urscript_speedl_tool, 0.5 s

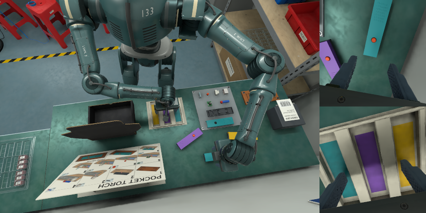R 27 794 275, -1 100 -1, -99 -1 -13, 96. L 239 694 31, 0 100 -1, 12 -1 -99, 56. Base. Camera 819, -1 94 35, 100 1 0

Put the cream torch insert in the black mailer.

speedl(in_tool([0.001, -0.001, 0.012, 0.00, 0.00, 0.00]), a=5) # right
rq_move(72) # right
speedl(in_tool([0.000, 0.000, 0.000, 0.00, 0.00, 0.00]), a=5) # left
rq_move(125) # left
set_base([0.000, 0.000, 0.000])
